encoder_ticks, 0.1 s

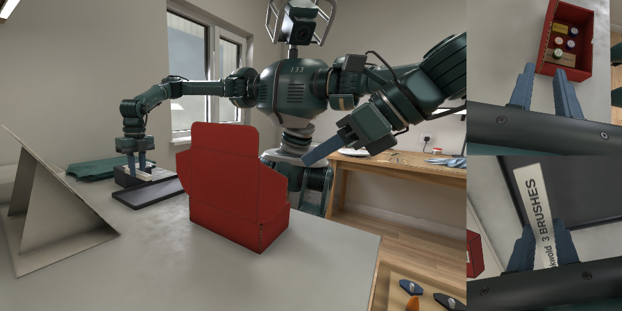R joints 90 45 -109 77 -86 72 -59, 537 -305 908, 0 0 -100, -100 0 0, 23. L joints 92 60 -100 76 143 -73 -84, 514 265 1045, 0 -77 -64, -100 -2 2, 24. Torso joints 438. Base. Camera 894 382 1127, -77 -60 -22, -62 79 2
3076,2563,809,2928,1072,2865,1381,23,3099,2732,910,2918,3680,1219,1093,24,438,0,0,2048

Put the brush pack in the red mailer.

3099,2589,801,3108,1032,2869,1538,19,3094,2730,909,2916,3681,1223,1088,24,442,0,0,2048
